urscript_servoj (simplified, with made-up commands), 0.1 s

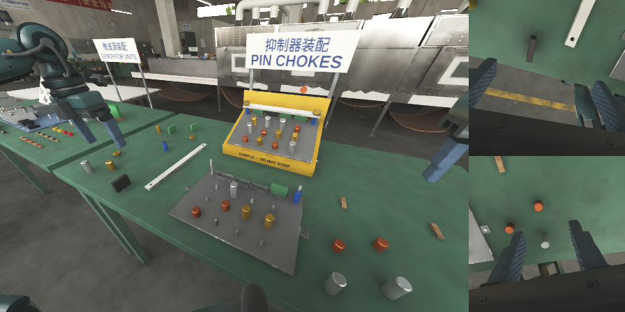R joints 141 70 -109 113 -62 111 62, 340 -330 1054, 0 0 -100, -29 -96 0, 50. L joints 130 65 -111 88 -70 102 10, 448 390 1024, 3 -10 -99, -24 -97 9, 110. Torso joints 280. Base. Head 6 34. Camera 117 9 1226, 82 8 -57, 10 -99 0
right: servoj([2.4643, 1.2241, -1.8953, 1.9698, -1.0829, 1.9352, 1.0867])
right: rq_move(139)
left: servoj([2.2612, 1.1348, -1.9334, 1.5398, -1.2146, 1.7809, 0.1674])
left: rq_move(0)
set_torso([0.280])
set_base([0.000, 0.000, 0.0000])
set_head([0.1007, 0.6018])

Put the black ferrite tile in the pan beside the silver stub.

left: servoj([2.2749, 1.1197, -1.9457, 1.5334, -1.2636, 1.8333, 0.1501])
set_base([0.000, 0.000, -0.0001])
set_head([0.1019, 0.6016])
